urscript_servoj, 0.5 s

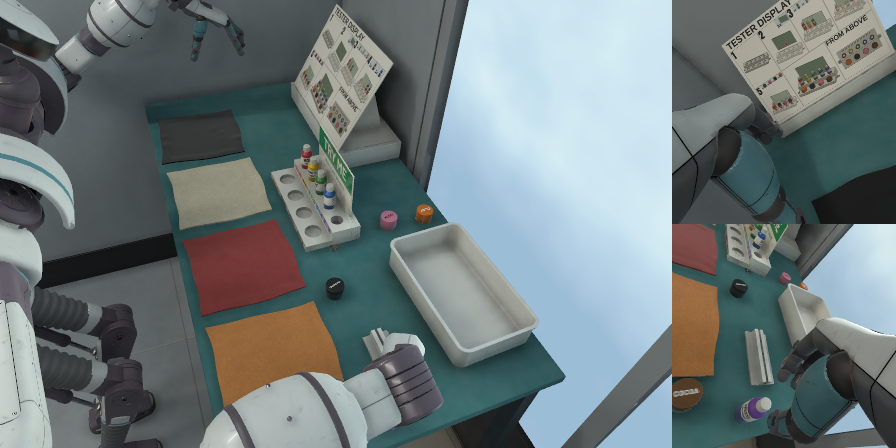R joints 69 88 -43 97 114 -58 -57, 636 -575 142, 9 -8 -99, 58 81 -1, 40, tips 21 28 153, 30 88 155, 5 89 154. L joints 30 62 29 116 66 -91 11, 584 572 239, 0 0 -100, -100 0 0, 119, tips 21 13 152, 30 -130 154, 6 -130 154. Torso joints 409. Base. Camera 347 -915 968, 29 65 -70, 93 -37 4
servoj([1.2028, 1.5377, -0.7553, 1.6849, 1.9838, -1.0129, -0.9932]) # right
rq_move(169) # right
set_thumb([0.021, 0.028, 0.153]) # right
set_index([0.030, 0.088, 0.155]) # right
set_middle([0.005, 0.089, 0.154]) # right
servoj([0.5217, 1.0885, 0.5121, 2.0262, 1.1494, -1.5812, 0.1870]) # left
rq_move(0) # left
set_thumb([0.021, 0.013, 0.152]) # left
set_index([0.030, -0.130, 0.154]) # left
set_middle([0.006, -0.130, 0.154]) # left
set_torso([0.409])
set_base([0.000, 0.000, 0.0000])

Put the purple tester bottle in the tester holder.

servoj([1.1909, 1.5361, -0.7623, 1.6853, 1.9810, -0.9947, -1.0007]) # right
rq_move(174) # right
set_thumb([0.021, 0.031, 0.153]) # right
set_index([0.030, 0.086, 0.155]) # right
set_middle([0.006, 0.088, 0.154]) # right
